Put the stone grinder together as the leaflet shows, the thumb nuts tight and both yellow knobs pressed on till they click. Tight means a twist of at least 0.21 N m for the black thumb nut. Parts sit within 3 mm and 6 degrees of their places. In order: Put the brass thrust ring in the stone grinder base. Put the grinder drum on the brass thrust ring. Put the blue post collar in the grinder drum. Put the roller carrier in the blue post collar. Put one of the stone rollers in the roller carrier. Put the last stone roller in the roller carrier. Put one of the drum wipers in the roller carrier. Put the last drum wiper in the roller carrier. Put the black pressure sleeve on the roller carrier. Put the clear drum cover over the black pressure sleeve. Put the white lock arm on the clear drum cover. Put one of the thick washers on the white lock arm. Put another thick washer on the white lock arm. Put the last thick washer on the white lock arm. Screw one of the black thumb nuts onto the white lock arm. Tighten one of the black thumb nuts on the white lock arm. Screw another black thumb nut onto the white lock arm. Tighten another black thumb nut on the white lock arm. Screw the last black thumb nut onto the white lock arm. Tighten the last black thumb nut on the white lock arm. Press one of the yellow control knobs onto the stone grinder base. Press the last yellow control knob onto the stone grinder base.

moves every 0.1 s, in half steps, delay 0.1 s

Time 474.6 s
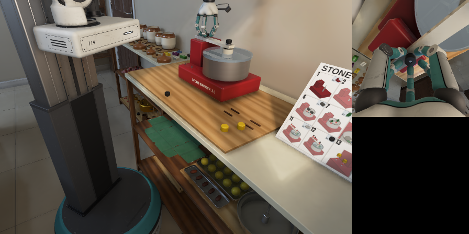C531 R541558560500600499411500454038t500473646i526492647m516522646r484522647l474492647e470450501

Rt500503500i497501500m498498500r502497500l504501499
Rt500507500i493502500m496495500r504494500l508502499
Rt500509500i490503500m494492500r506492500l510503500
Rt500505500i495501500m497496500r503496500l504501500
Rt500505500i495502500m497496500r501499500l505502500
Rt500503498i494502497m497495497r504494497l506502497
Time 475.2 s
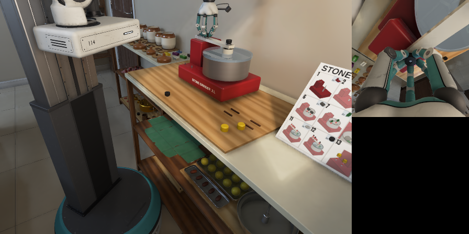C531 R541558560500600499411500454025t500481647i519494648m512517647r488517648l481494648e470450501

Rt500509494i485505491m492488492r509487491l514505491
Rt500514491i478507485m487482486r514480485l521507486
R498498499500524500500t500515492i478507486l522508486
R498496499500566500500l521508487
R498496499500596500500
R498496499500604500500
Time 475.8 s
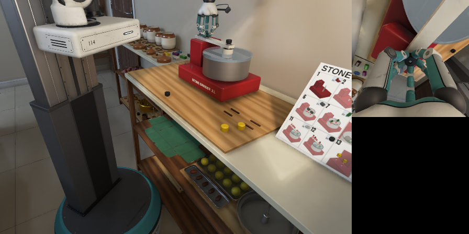C531 R541558560500600499401500484022t500482646i518494646m511515646r489516646l482494646e470450502

R498496499500606500500
R498496499500608500500
R498496499500608500500
R498496499500606500500
R498496499500606500500
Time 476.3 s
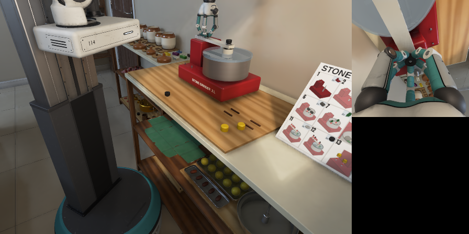C531 R541558560499600500433500574022t500482646i518494646m511515646r489516646l482494646e470450501

R498496499500606500500
R498496499499606498500t500514492i479509486m486484488r511480487l521506487
R498496499499608498500
R496496499500608500500
R496496499502606499500i479510486m484485487r509479487l521504487
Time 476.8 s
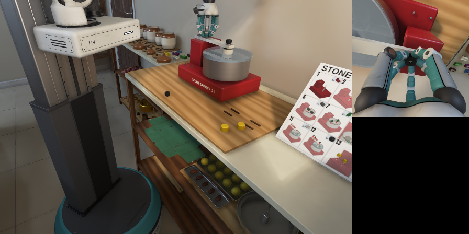C531 R541558560500600500525500597022t500481646i518493646m513514646r491517646l482496646e470450501

R498496501502608499500m482487488r508478487l522501488
R498494501500608500500i483515487m480490488r506477487l523496487
R498494499500606500500i484518487m479491488r504476487l524494487
R498494499500576500500m478492488r503475487l524492487
R498494499500536500500t500515492i485520488m477493488r502475487l525491487
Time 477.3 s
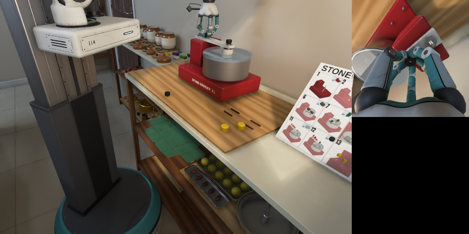C531 R541558560500600500593500536021t500482646i515489645m516510645r494518646l481500646e470450501

Ri486521488m476494488r502474487l525489487
Ri486522487m475495488r501474486l526488486
Ri486522487m474495488l526487486
hold
Rt501515491r501474486
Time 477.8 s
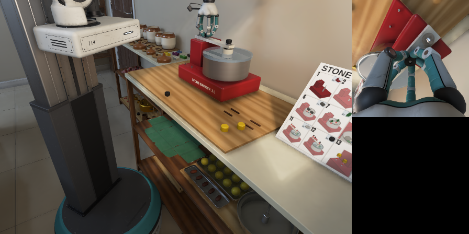C531 R541558560500600500595500530021t500481646i515491646m515511645r492517646l481499646e470450501

R498492499
hold
hold
Rt500510494i489512492m484495492r504483491l519494491
Rt500502499i497503499m496499499r501496499l505498499
Rt500499500i500499500m500501500r500501500l499500500
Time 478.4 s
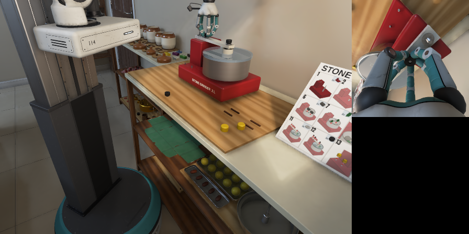C531 R541558560500600500595500530021t500481646i516492646m514511645r490516646l480498646e470450501

Rm500501500
Rt500500499i501501499m500501499r499500499l500499499
Rt500500499i501501499m500501499r499500499l500499499
Rt500497499i503500499m501503499r498502499l497498499
Rt500492500i509500500m502509500r494506500l493495500
